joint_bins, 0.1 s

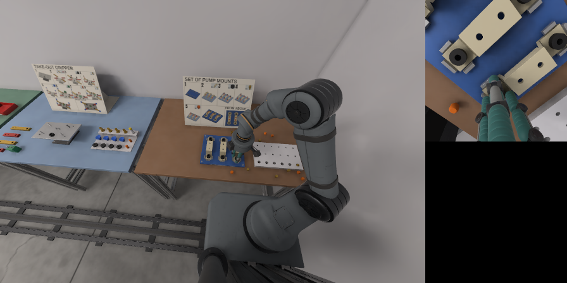R joints 60 -100 32 119 -9 33 -58, 387 72 887, 0 0 -100, 100 -1 0, 29. Torso joints 765. Base. Head 5 56. Camera 11 175 1587, 56 5 -83, 9 -100 0

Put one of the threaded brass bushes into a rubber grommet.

127 129 125 128 127 131 127 57 128 128 128 128 128 128
